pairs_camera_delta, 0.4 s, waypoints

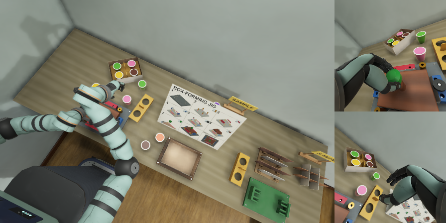R -227 -84 737, -8 26 96, 57 -78 26, 34, tips 12 16 104, 18 62 105, 3 63 105. L -356 -6 841, 20 27 94, 9 95 -29, 31, tips 13 -17 104, 18 -61 105, 4 -61 105. Base. Camera 964, 11 -30 -95

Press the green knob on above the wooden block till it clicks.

R: position x=+0 y=+1 z=-2 rotation rx=+0.1 ry=+0.0 rz=+0.0 grip=+1 thumb thumb_x=-1 thumb_y=-1 thumb_z=-1 index index_x=+0 index_y=+0 index_z=+0 middle middle_x=+0 middle_y=+0 middle_z=+0 | L: position x=+0 y=-1 z=-4 rotation rx=+0.1 ry=+0.1 rz=+0.0 grip=-14 thumb thumb_x=+4 thumb_y=-37 thumb_z=-16 index index_x=-2 index_y=+25 index_z=-9 middle middle_x=+0 middle_y=+14 middle_z=-5 | base forward=+0 left=+0 turn_left=+0.0
